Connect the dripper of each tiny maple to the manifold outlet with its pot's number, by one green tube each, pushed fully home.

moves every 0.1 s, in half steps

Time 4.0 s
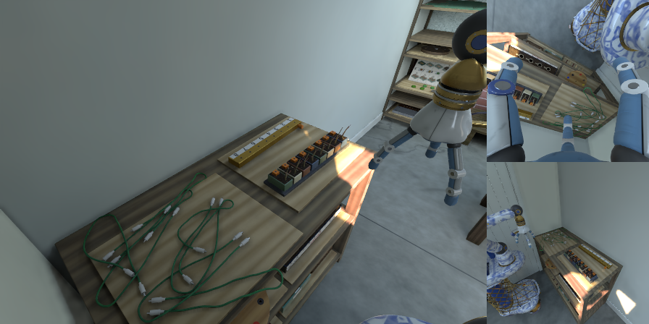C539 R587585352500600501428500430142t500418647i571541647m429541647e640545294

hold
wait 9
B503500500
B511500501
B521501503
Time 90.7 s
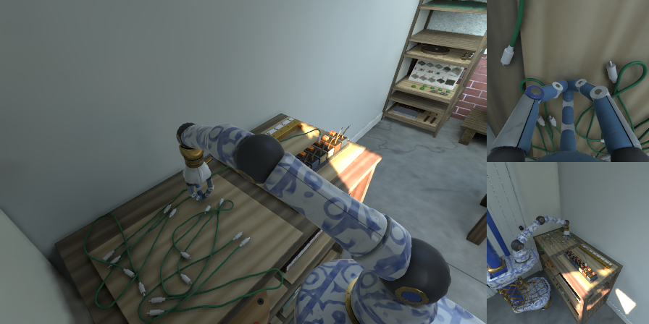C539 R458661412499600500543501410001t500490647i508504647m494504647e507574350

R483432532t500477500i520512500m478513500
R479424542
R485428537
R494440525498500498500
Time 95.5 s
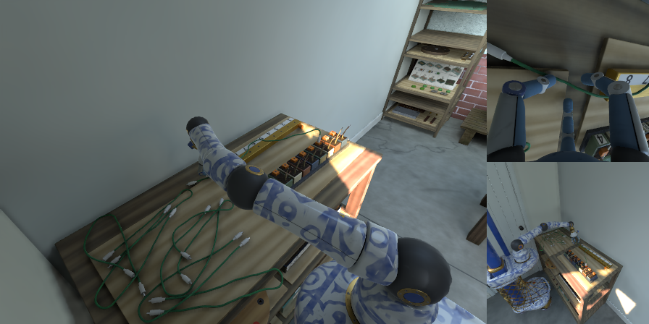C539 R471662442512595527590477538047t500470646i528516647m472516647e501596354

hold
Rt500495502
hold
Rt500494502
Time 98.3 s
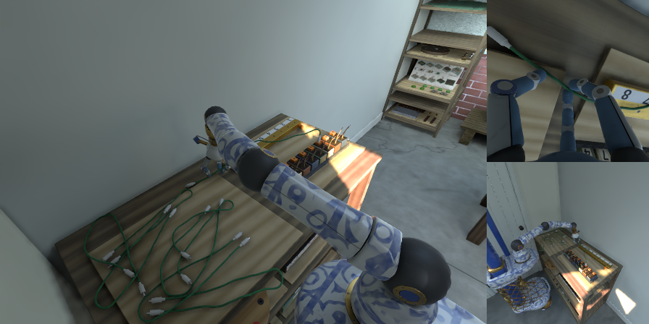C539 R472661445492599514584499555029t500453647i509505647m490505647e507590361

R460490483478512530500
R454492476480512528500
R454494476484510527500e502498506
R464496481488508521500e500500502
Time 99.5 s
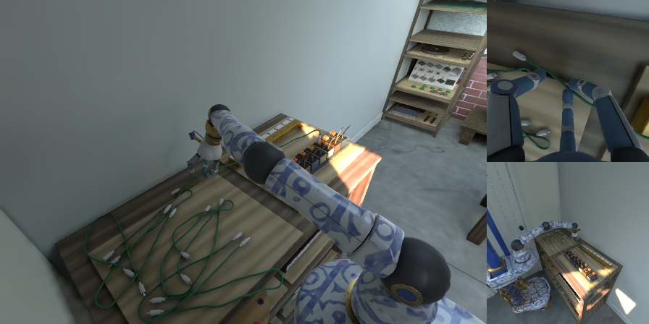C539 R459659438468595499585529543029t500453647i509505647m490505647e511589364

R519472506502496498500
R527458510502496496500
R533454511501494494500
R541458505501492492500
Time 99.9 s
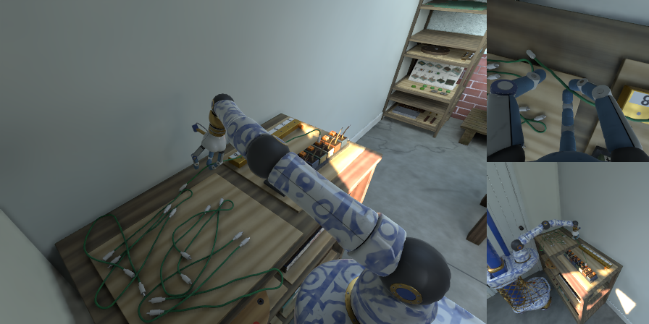C539 R464651440471596500585526546029t500453647i509505647m490505647e513585365

R549466492499490490500
R552478478497488490500
R552494470493488491500
R547510466491490491500
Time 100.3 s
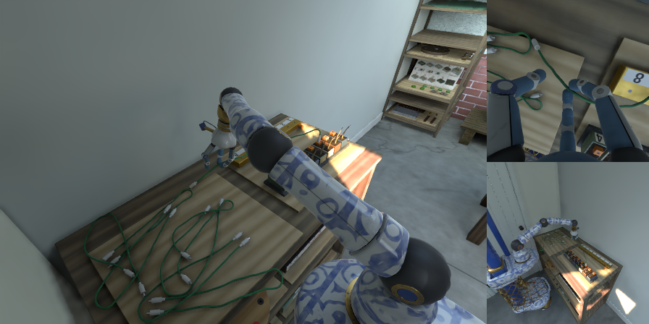C539 R476647436478597495582522553029t500453647i509505647m490505647e513578361

R543522464493490489500e488490477
R527538468495490490500e482506479
R512552473495490492500
R500556480497492492500
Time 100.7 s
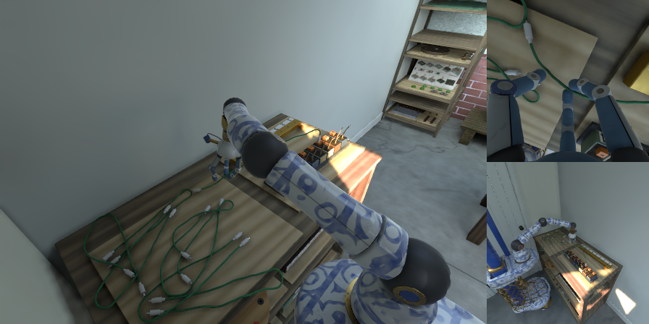C539 R481656429484598490579519558029t500453647i509505647m490505647e510578358

R497550484499492494500
R495534488500494496500
R498520494
R500510498
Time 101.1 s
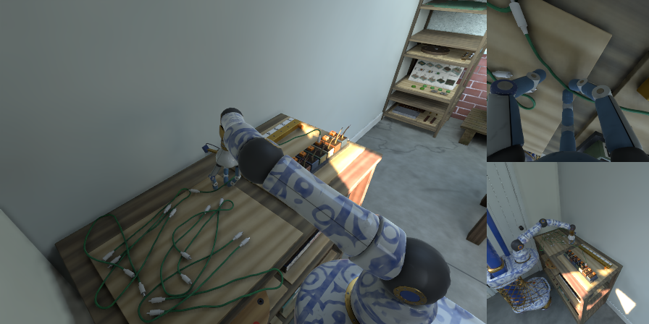C539 R480662427487599489578517561029t500453647i509505647m490505647e508581357

R500504498
hold
hold
hold
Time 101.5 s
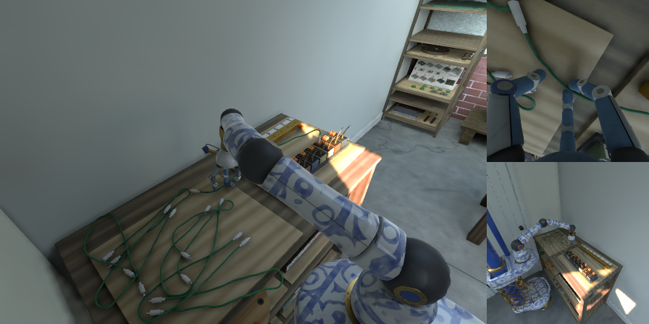C539 R480663427487599490578517561029t500453647i509505647m490505647e508581357

R516494497502504496500
R533490491503506494500
R549490484505510494500
R556494479505512492500e491472461
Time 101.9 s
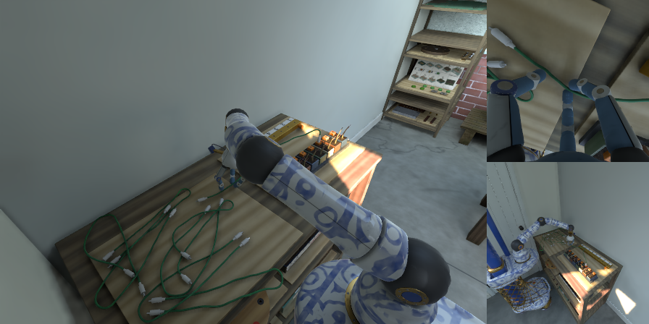C539 R488661425490599493581512557029t500453647i509505647m490505648e507577353

R556502471503514492500e489478461
R547510468501512494500e491482465
R532510475502508498500
R519506486
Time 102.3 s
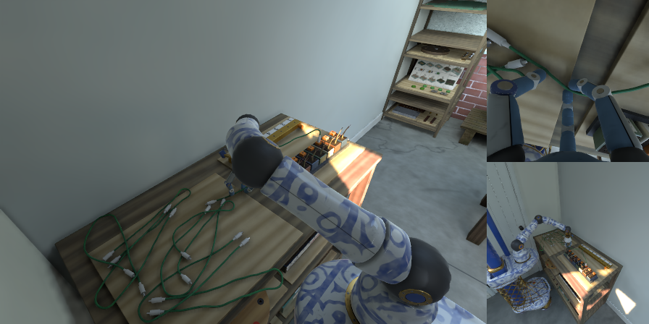C539 R497663419492600496586509551029t500453647i509505647m490505648e506573346

R509502493500502498500
R504502496
hold
hold
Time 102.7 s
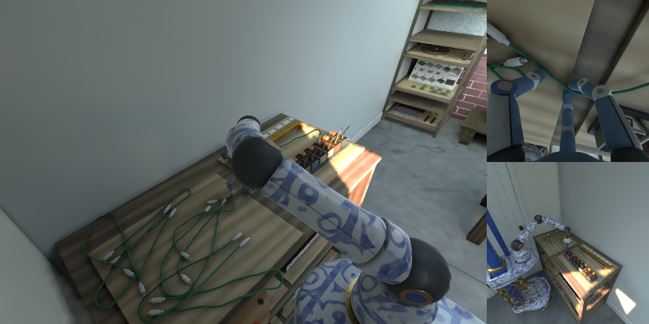C539 R497663418493600496586508550029t500453647i509505647m490505648e506572345

hold
hold
hold
hold
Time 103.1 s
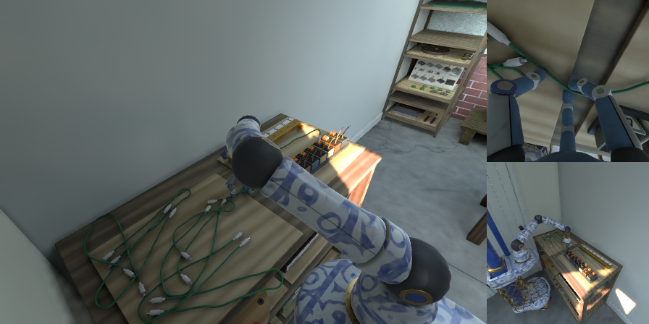C539 R497663419493600496586508550029t500453647i509505647m490505648e506572345

hold
hold
hold
R493490509502500498500
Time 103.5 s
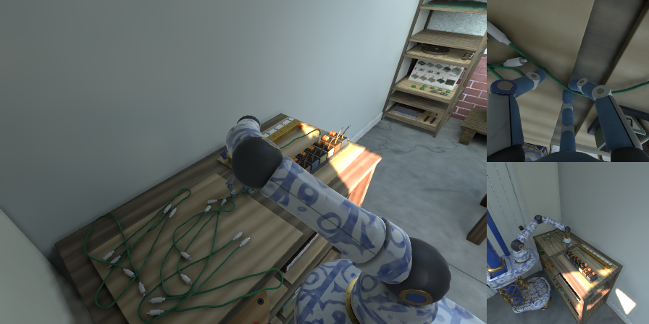C539 R497663419493600496586508550029t500453647i509505647m490505648e506572345

R485484517503498494500
R478494522505496492500
R474506524505496492500
R480510520503496494500
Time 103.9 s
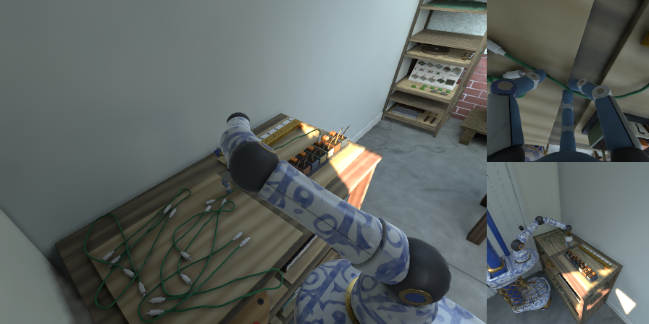C539 R493662423499600498585502552029t500453647i509505647m490505648e504576346

R489510513504498496500
R497506506
hold
hold
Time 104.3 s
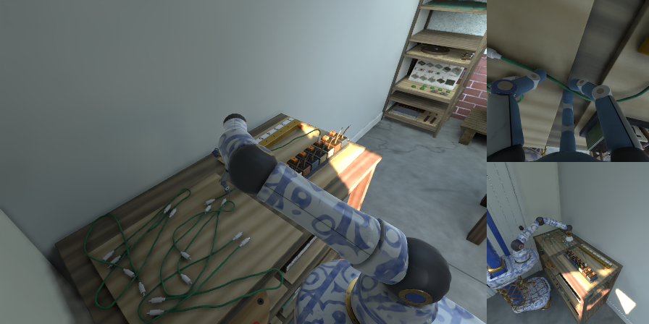C539 R492663425501600500585500553029t500453647i509505647m490505648e504578347

hold
hold
hold
Ri506504500m495503499
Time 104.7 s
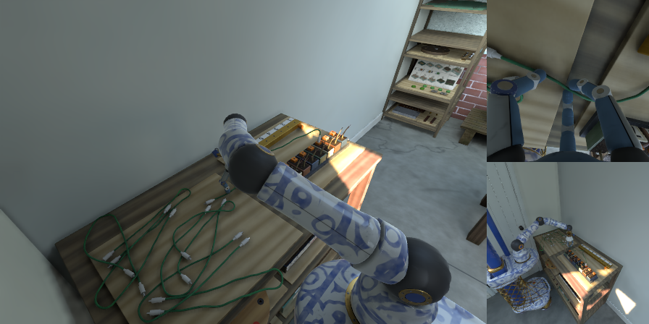C539 R492663425500600500585500553029t500453647i509505647m490505647e504578347

hold
hold
hold
hold
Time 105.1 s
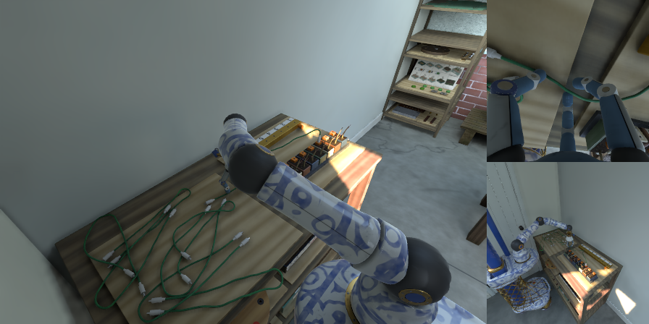C539 R492663425500600500585500553037t500453647i515509647m485508647e504578347

hold
hold
hold
hold
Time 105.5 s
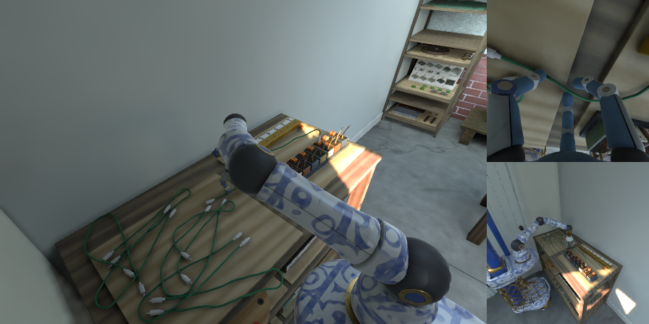C539 R492663425500600500585500553038t500453647i515509647m485508647e504578347

hold
R500492500
R500484500
R500476500
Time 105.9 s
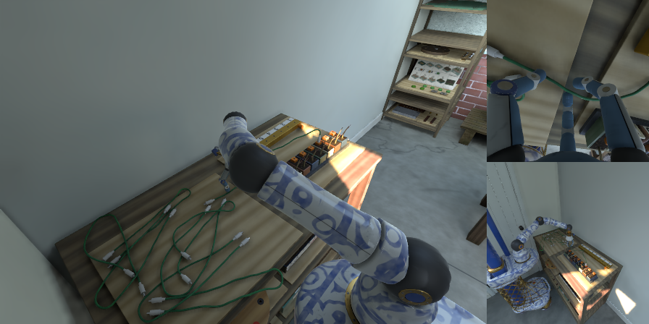C539 R492661425500600500585500553038t500453647i515509647m485508647e504577347

R498474498
R485480487500498498500
R468486475502496496500e486504471
R444486461505494494500
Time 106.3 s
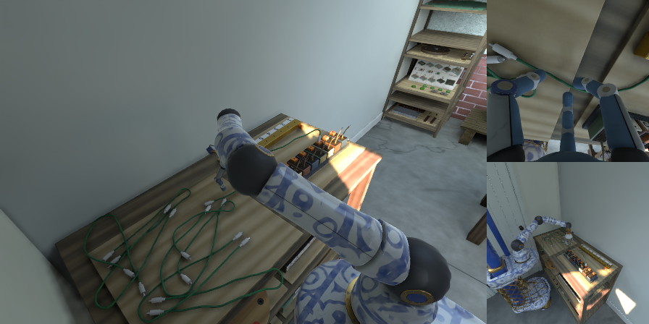C539 R489658422502600501584498554038t500453647i515509647m485508647e503576344

R429486448505492494500
R427492444505492494500
R434500451505494494500
R453504466503496494500
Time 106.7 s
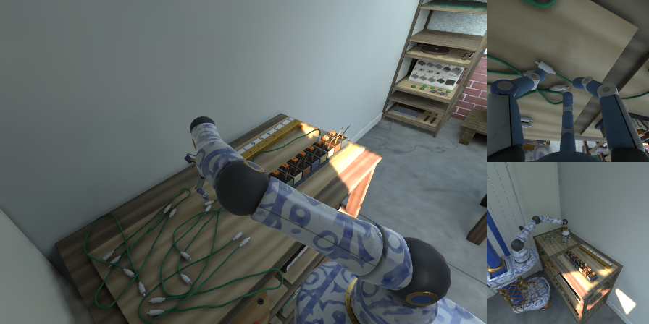C539 R473656411507600506581491559038t500453647i515509647m485508647e499577334

R474506480
R487504491
R494502495
R498502498500498500500
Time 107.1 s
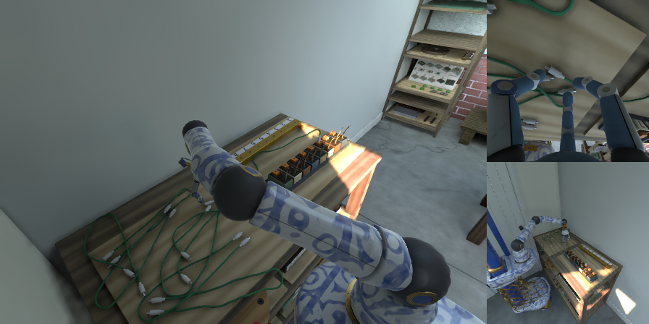C539 R470657409508599506580490559038t500453647i515509647m485508647e498579332

hold
hold
hold
R502508500498510504500
R506516499497516506500
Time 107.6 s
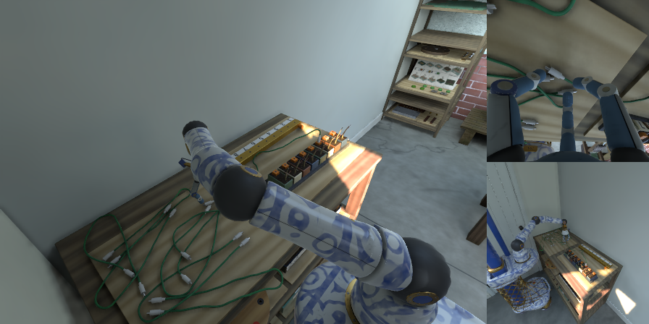C539 R470658409507600505581491557038t500453647i515509647m485508647e498579332

R508518499495518508500e498506504
R506516498495516506500
R504514500498510504500
R504512502
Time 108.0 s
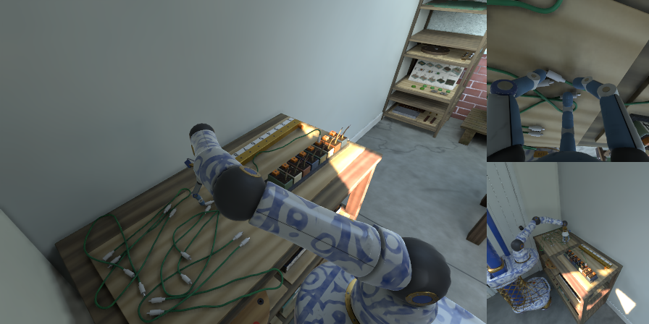C539 R471661408503600502587496548038t500453647i515509647m485508647e498580333

R502508500
R498506498
R496506498t500500499
R496508498t500499499
